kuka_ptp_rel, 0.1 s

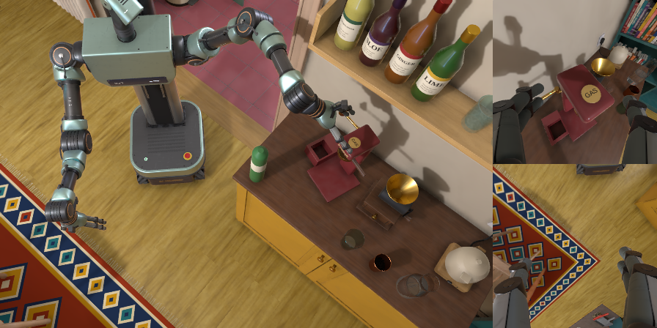R joints 58 0 58 0 -116 -90, 657 -238 841, 0 0 -100, 0 100 0, 126, tips 0 -75 146, 12 74 147, -12 74 147. L joints -15 140 67 -86 72 -17, 502 721 1234, 15 77 -62, 98 -17 3, 119, tips 0 81 142, 12 -54 147, -12 -57 147. Torso joints 564. Camera 1045 302 2383, -36 6 -93, 9 100 3

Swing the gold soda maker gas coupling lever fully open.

R: PTP_REL {A1 -0.02, A2 0.02, A3 0.05, A4 0.03, A5 -0.01, A6 -0.01}
L: PTP_REL {A1 -1.38, A2 0.50, A3 -1.80, A4 0.36, A5 1.70, A6 2.79}
L: GRIP(100.3)
L: SET_thumb({thumb_x 0.0, thumb_y 10.1, thumb_z -3.1})
L: SET_index({index_x 0.0, index_y -6.6, index_z 0.0})
L: SET_middle({middle_x 0.0, middle_y -2.7, middle_z -1.1})
